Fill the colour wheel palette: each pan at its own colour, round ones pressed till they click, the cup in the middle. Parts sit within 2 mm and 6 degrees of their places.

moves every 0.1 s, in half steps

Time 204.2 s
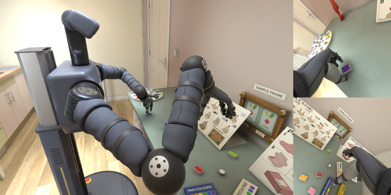C524 R557580386500600500597500524096t515488623i521606624m504606625r487607622l472604602e504573317 L499645511500600500461500408027t515482625i515424626m506456574r490460566l479461560e448584555

L499522502t500495500i500506500
L500508500t500495500i500506500
Lt500496500i500506500
Lt500495500i500506500
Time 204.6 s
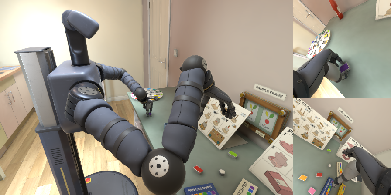C524 R557580386500600500597500524096t515488623i521606624m504606625r487607622l472604602e504573317 L499647511500600500460500408018t515477625i515430626m506457574r490460566l479461560e447585555

L500500500t500495500i500506500
Lt500495500i500506500
Lt500499500
Lt500494498i501507498r500500499l500500499
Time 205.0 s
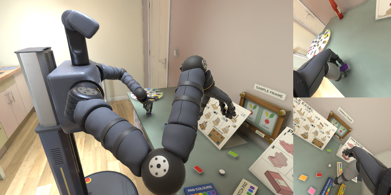C524 R557580386500600500597500524096t515488623i521606624m504606625r487607622l472604602e504573317 L499647511500600500460500408012t515473625i515436626m506457574r490460566l479461560e447585555

Lt501489497i502511496m500500497r500500497l501500497
L499498502t501484495i502514495
L499484504500502500500m500500497r500500497l501499497
L497468510t501484496i502514496m500500497r500500497l501500497
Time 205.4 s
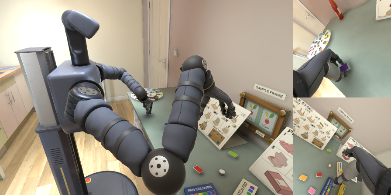C524 R557580386500600500597500524096t515488623i521606624m504606625r487607622l472604602e504573317 L499645512500600500460500409010t515472624i515437625m506456571r490460562l479461556e447585555

L493458529500504500500m500500497r500500497l500500498
L487456553500506500500m500500497r500500497l500500498
L481464580500508500500
L476474600498508499500t502486496i503515495m500500497r500499497l500499498
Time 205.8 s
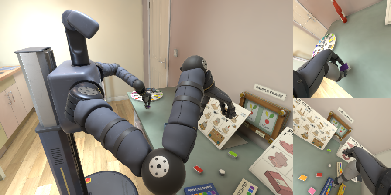C524 R557580386500600500597500524096t515488623i521606624m504606625r487607622l472604602e504573317 L496637525500600500455500411010t515471624i515437626m506456567r490460559l479461554e435577561

L473484609500506500500
L473492609501506498500m500500497l500499498
L474498607501508498500t501485496m500500497r499499498
L476498608500508500500
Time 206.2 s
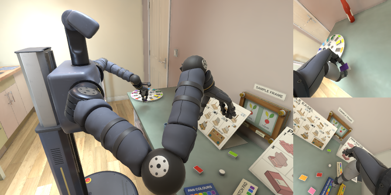C524 R557580386500600500597500524096t515488623i521606624m504606625r487607622l472604602e504573317 L491636548500600500451500413010t515472624i516437626m506456564r490458556l478459552e412567564

L475498610500508500500
L473500609500506500500m500499499r500498499l500499499
L473500609501506498500
L476498608501508498500e455482490
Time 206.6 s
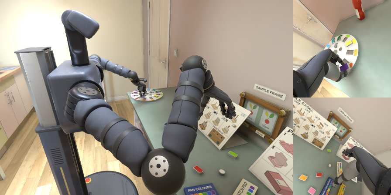C524 R557580386500600500597500524096t515488623i521606624m504606625r487607622l472604602e504573317 L486636572500600500446500416011t515472624i516437626m506455562r490457555l478458551e398560562

L474498607500508500500e465488491
L474500607500506500500e473494493
L475500610503506499500
L475500610503508499500
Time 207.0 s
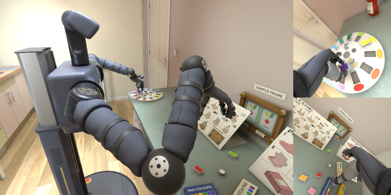C524 R557579386500600500597500524096t515488623i521606624m504606625r487607622l472604602e504573317 L481636596500600500442500419011t515472624i516437626m506455562r490457555l478458551e392558561

L473502609500508500500
L474508605500506500500
L479516590502506501500t502485496
L484522570502506501500
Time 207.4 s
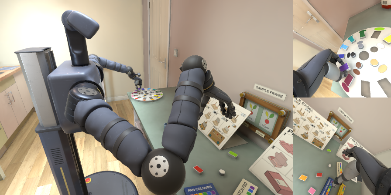C524 R557579386500600500597500524096t515488623i521606624m504606625r487607622l472604602e504573317 L476638617500600500438500422011t515472624i516437626m506455562r490457555l478458551e395559561

L489522547502506501500
L493518527
L496510511
hold
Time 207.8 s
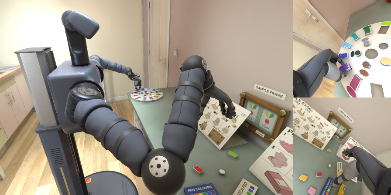C524 R557580386500600500597500524096t515488623i521606624m504606625r487607622l472604602e504573317 L475641622500600500436500423011t515472624i516437626m506455562r490457555l478458551e398560562

hold
hold
L500502500500498500500
L501506503500496500500
L501512503
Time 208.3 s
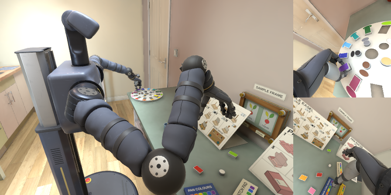C524 R557580386500600500597500524096t515488623i521606624m504606625r487607622l472604602e504573317 L475642622500600500437500422011t515472624i516437626m506455562r490457555l478458551e399561562

L500514500
L501510498t503485496i501514495
hold
L500500500
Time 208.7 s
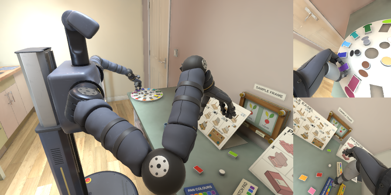C524 R557579386500600500597500524096t515488623i521606624m504606625r487607622l472604602e504573317 L475644622500600500438500422011t516472624i515437625m506455562r490457555l478458551e400561563

hold
L500500500
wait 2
Rm500499500
Ri498500500m500485500r500492501l500499501
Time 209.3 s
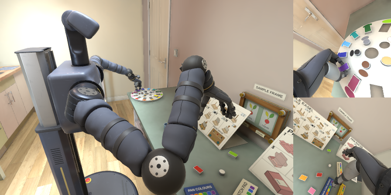C524 R557580386500600500597500524096t515488623i521606624m504606625r487607622l472604602e504573317 L475644622500600500437500422011t516472624i515437625m506455562r490457555l478458551e400561563

Ri496500500m500453485r500462496l502480507
Ri495500500m501446465r502438471l505448498
Rm502461454r502449450l507439471
Ri498500500m502484466r503476452l505461452
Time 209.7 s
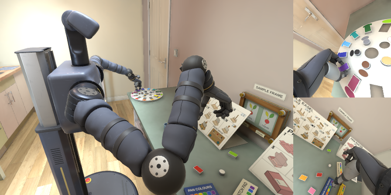C524 R557580386500600500597500524073t515488623i516604624m505548591r489544592l477550598e504573317 L475644622500600500437500422011t516472624i515437625m506455562r490457555l478458551e400561563

Rl502488465
Rr500500492l500501484
hold
R504520501500498500500t500508501i500492501m500500499r500500499l500501497 Lt501492498i501507498
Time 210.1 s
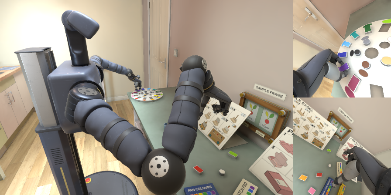C524 R557580386500600500597500524072t515488623i515606624m506543575r490540567l478539561e504573317 L475644622500600500437500422011t516472624i515437625m506455562r490457555l478458551e400561563

R513554506500496500500t500512501i500489501 Lt500499500i500501500
R524574512500494500500t500514501i500487501 L500500500500498500500t500502500i500499500
R532568517500490500500t500513500i500486500 Lt500503500i500498500
R539556521500488500500t500513500i500487500 L501492498500502500500t500503500i500497500
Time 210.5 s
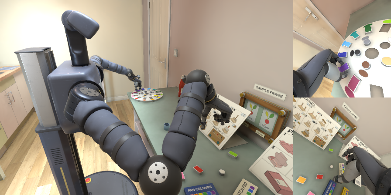C524 R562592388500600500596500529048t515504624i515589625m506544574r490540566l478539560e503578317 L475644622500600500438500421014t516474625i515435626m506455562r490457555l478458551e400561563

R543550522500488500500t500513500i500488500 L501476496t500504500i500495500m500500502r500501502l500501501
R543550522500488500500t500504500i500496500 L505462485500506500500t500502500m500501506r500504504l501502505
R543550522501488498500t501512499i501488499m500500498r500501498l501500498 L512456468500510500500m500500507r500501505l500501504
R543550522501488498500t500502500i500497500m499500500r500501500l501500500 L520458445500512500500m500500506r500501503l501502504
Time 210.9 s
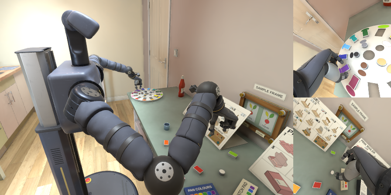C524 R571603393499600500593501537030t515515624i516577625m506544574r490540565l479539559e505583322 L476637619500600500435500424019t516477625i515430626m506456568r490459559l478460554e396559562

R543550522501488498500t499502500m500500501r500500501 L526466426500514500500m500499504r500499504l501501504
R545552523500488500500l500500501 L532472414498514499500m500500502r500500504l501500504
R545552523500488500500 L533472412498514499500m500500502
R543550522501488498500 L533470412500514500500r500500502
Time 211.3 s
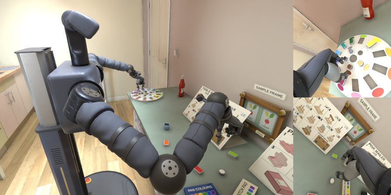C524 R581614398499600500589501546027t515518624i515576625m506544574r490540566l479539560e509588329 L482631601500600500427500431020t516477625i515430626m506456572r490459564l479461559e392557560

R543550522501488498500 L533466412500514500500m500500502l500500501
R543550522501488498500 L533464410498514499500r500501501e494506500
R545550523500488500500 L533462412498514499500r500501501
R545550523500488500500 L531462416500512500500m500501501
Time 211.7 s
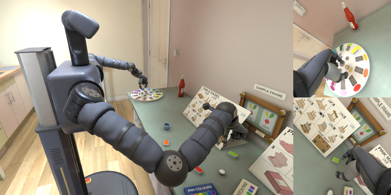C524 R589624402500600500585500553027t515518624i515576625m506544574r490540566l479539560e512591337 L488624585501600500421501438019t516477625i515430626m506456573r490459565l479461560e391557560

R545548523501490498500 L528464425499512502500
R539544521501490498500 L523468440497512501500
R532540517501488498500 L515478459498508499500
R524534512501490498500 L507488477500504500500
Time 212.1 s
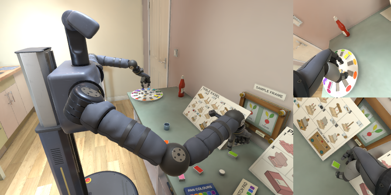C524 R599635407500600500579500561027t515518624i515576625m506544574r490540566l479539560e515593346 L494616569500600500416500445019t516477625i515430626m507457574r490460566l479461560e393557561

R514526509500494500500 L503494490500502500500
R509518505
R506512500
R505508497
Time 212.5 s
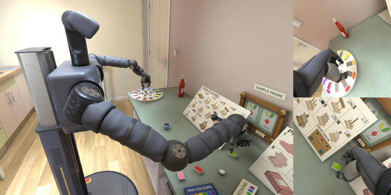C524 R602640408499600500578501563027t515518624i515576625m506544574r490540566l479539560e516594350 L494616568500600500416500446019t516477625i515430626m507457574r490460566l479461560e393558561

hold
R500502500
hold
hold
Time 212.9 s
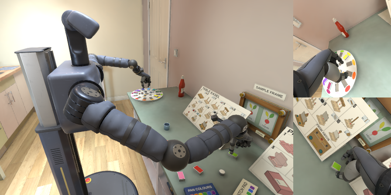C524 R602640408500600500578500563027t515518624i515576625m506544574r490540566l479539560e516594351 L494616568500600500416500446019t516477625i515430626m507457574r490460566l479461560e393558561

R500514500501502498500
R502528501501504498500
R499534502
R500528500
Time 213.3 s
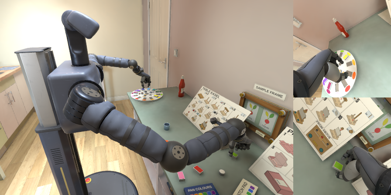C524 R602645408500600500579500561027t515518624i515576625m506544574r490540566l479539560e516596351 L494616568500600500416500446019t516477625i515430626m507457574r490460566l479461560e393558561

R500522500
R500516500
R500510500
R500506500
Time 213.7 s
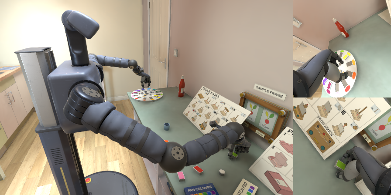C524 R602649408500600500579500561027t515517624i515576625m506544574r490540566l479539560e515598352 L494616568500600500416500446019t516477625i515430626m507457574r490460566l479461560e393558561

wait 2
R500500500i499500500
R500496500t500501500
Rt501501500e504492495
hold
